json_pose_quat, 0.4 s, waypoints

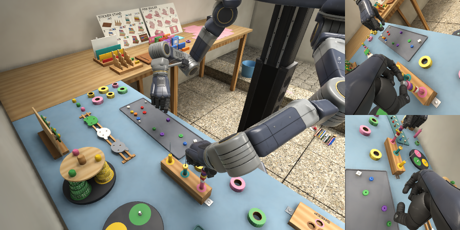R 473 -163 943, 2 2 -100, 62 78 3, 10, tips 17 29 106, 18 66 108, 7 43 74, -10 40 66, -22 39 59. L 583 142 944, -2 -3 -100, 37 93 -4, 2, tips 17 -34 106, 19 -57 108, 7 -45 63, -10 -42 56, -22 -42 51. Base. Camera 907 356 1444, -53 -58 -62, -74 67 0
{"right": {"position": [0.473, -0.163, 0.943], "rotation": [0.006, 0.330, 0.944, 0.012], "gripper": 0.010, "thumb": [0.017, 0.029, 0.106], "index": [0.018, 0.066, 0.108], "middle": [0.007, 0.043, 0.074], "ring": [-0.010, 0.040, 0.066], "little": [-0.022, 0.039, 0.059]}, "left": {"position": [0.583, 0.142, 0.944], "rotation": [0.004, -0.186, -0.982, 0.017], "gripper": 0.002, "thumb": [0.017, -0.034, 0.106], "index": [0.019, -0.057, 0.108], "middle": [0.007, -0.045, 0.063], "ring": [-0.010, -0.042, 0.056], "little": [-0.022, -0.042, 0.051]}, "base": [0.000, 0.000, 0.000]}

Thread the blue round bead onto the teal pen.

{"right": {"position": [0.472, -0.162, 0.943], "index": [0.018, 0.065, 0.108], "little": [-0.021, 0.039, 0.059]}, "left": {"position": [0.582, 0.143, 0.944], "rotation": [0.002, -0.198, -0.980, 0.014], "gripper": 0.000, "thumb": [0.018, -0.038, 0.104], "index": [0.019, -0.052, 0.106], "ring": [-0.011, -0.042, 0.057]}}
